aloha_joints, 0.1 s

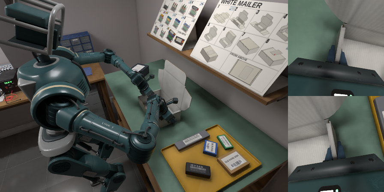R joints 68 46 -88 104 42 -67 67, 536 -194 25, 52 -1 -85, 0 -100 1, 9. L joints 77 21 -98 94 45 -72 83, 536 46 26, 52 0 -85, -1 -100 -1, 9. Torso joints 366. Base. Camera 177 -742 703, 27 75 -61, 92 -39 -8
[1.336, 0.371, -1.719, 1.639, 0.779, -1.256, 1.451, 0.09, 1.183, 0.797, -1.528, 1.813, 0.740, -1.169, 1.176, 0.09, 0.366, 0.000, 0.000, 0.000]

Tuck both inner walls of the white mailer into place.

[1.322, 0.347, -1.751, 1.611, 0.745, -1.267, 1.447, 0.11, 1.169, 0.776, -1.555, 1.789, 0.685, -1.186, 1.184, 0.11, 0.365, 0.000, 0.000, 0.000]
